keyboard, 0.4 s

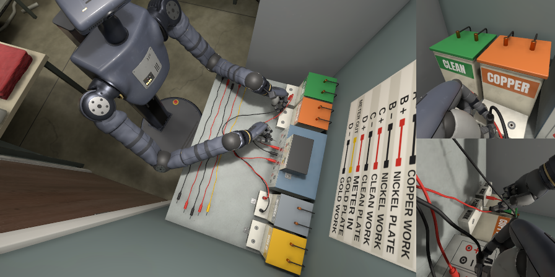R 229 866 232, 77 57 -28, 34 0 94, 1, tips 15 35 124, 16 56 126, 7 45 62, -10 43 56, -22 42 51. L 298 880 374, 24 85 -48, -90 1 -44, 0, tips 15 -37 124, 16 -59 126, 7 -45 63, -10 -43 56, -22 -42 51. Base. Camera 975, -5 97 26, 100 5 0

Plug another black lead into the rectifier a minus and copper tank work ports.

R> d9 f3 w10 q1 x1 thumb -1 -11 6 index -3 11 7 L> d4 f1 k2 q1 x1
